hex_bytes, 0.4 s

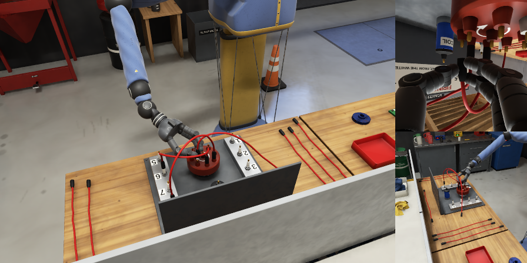R -42 832 802, 73 39 -55, 60 0 80, 6, tips 0 -14 175, 15 14 177, -15 15 178. Base. Camera 1003, -3 67 74, 100 4 0

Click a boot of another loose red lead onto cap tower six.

8017FA800800800800FFF800800800800800800800800800800800800
